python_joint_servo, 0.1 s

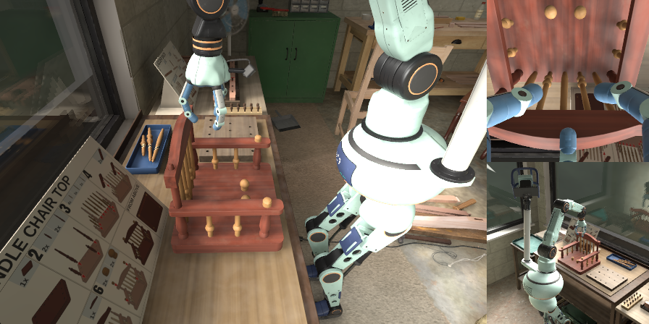R joints -14 20 94 -2 58 -46, 498 119 319, 4 0 -100, 48 87 2, 55, tips 0 -36 146, 32 19 147, -29 17 146. Torso joints 301. Base. Camera 439 707 633, -3 -79 -61, -100 3 1
arm.servo_j([-0.240, 0.354, 1.633, -0.037, 1.012, -0.807])
arm.gripper.move(0.055)
arm.move_thumb(0.000, -0.036, 0.146)
arm.move_index(0.032, 0.019, 0.147)
arm.move_middle(-0.029, 0.017, 0.146)
torso.move(0.301)
base.move(0.000, 0.000, 0.000)

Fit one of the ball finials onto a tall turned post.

arm.servo_j([-0.264, 0.349, 1.770, -0.037, 0.890, -0.775])
arm.gripper.move(0.039)
arm.move_thumb(0.000, -0.031, 0.145)
arm.move_index(0.025, 0.014, 0.145)
arm.move_middle(-0.023, 0.013, 0.145)
